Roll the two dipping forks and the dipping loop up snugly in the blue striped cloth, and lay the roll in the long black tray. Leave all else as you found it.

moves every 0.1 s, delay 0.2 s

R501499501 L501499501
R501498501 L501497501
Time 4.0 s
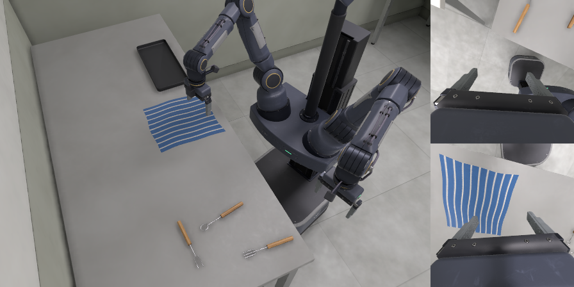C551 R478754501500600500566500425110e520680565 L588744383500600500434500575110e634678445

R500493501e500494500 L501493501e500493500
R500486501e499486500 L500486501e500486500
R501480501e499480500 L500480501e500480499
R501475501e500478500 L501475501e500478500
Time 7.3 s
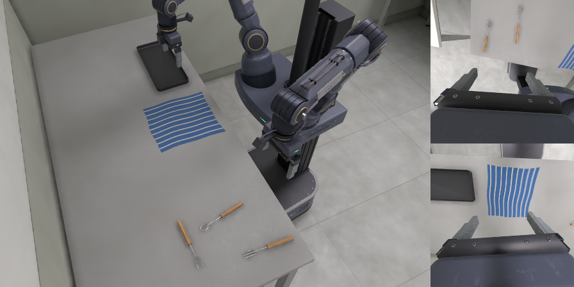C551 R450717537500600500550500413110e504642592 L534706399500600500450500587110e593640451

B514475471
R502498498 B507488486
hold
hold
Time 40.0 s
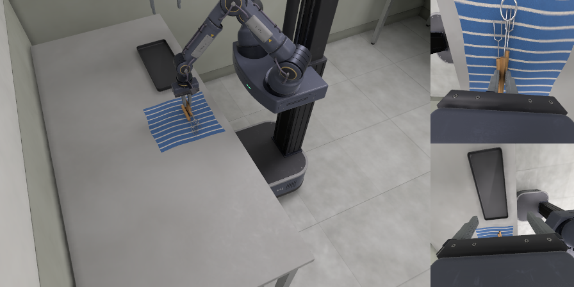C551 R440716619500600499593500537110e512643648 L462779530500600500407500463013e513663545

hold
hold
hold
hold
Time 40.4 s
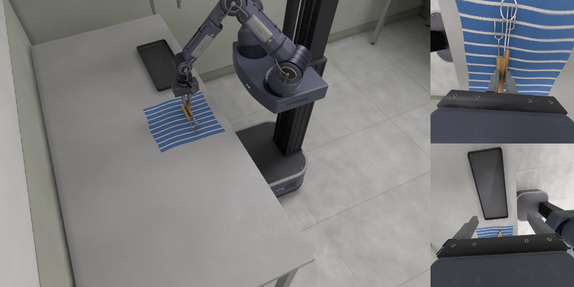C551 R440716619500600500593500538110e512643648 L462779529500600500407500462013e513663545

L501500499
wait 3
L502511499500498500500
L501522499500496500500
L501523499
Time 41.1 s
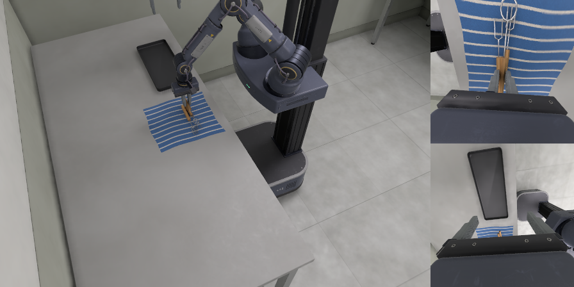C551 R440716619500600499593500537110e512643648 L462780529500600500407500462013e513663545

L501517500
L501514500
L501512499500500500510
L501507499500500500507
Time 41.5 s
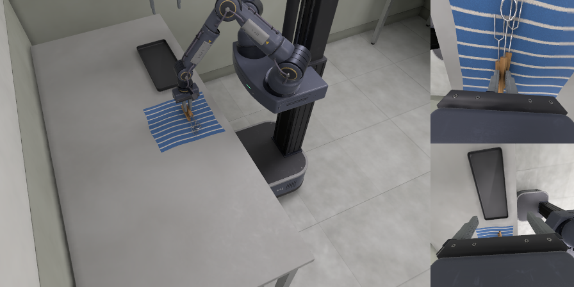C551 R440716619500600499593500537110e512643648 L462789529500600500409500459013e509668545

hold
hold
hold
hold
